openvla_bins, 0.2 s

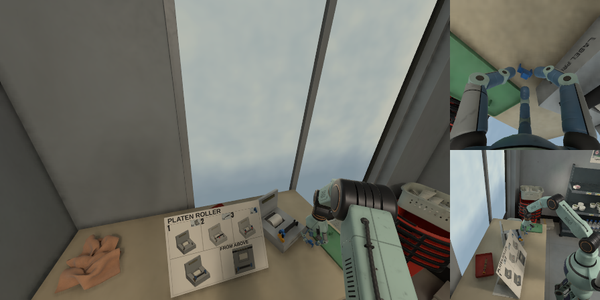R 437 448 786, 0 92 40, -59 -32 74, 38, tips 0 -27 146, 23 13 147, -24 13 147. Base. Camera 1609, 0 -92 -39

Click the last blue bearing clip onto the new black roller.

128 134 131 128 128 128 68 128 128 128 128 128 128 128 128 128 128 128 128
